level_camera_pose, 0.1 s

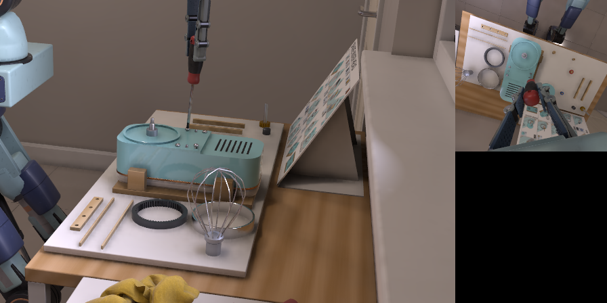R -44 342 1496, -1 100 1, -42 -1 91, 31. Base. Camera 1366, 2 35 93, 100 -6 0
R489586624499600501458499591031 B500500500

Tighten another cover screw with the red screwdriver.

R489587623500600500479500598022
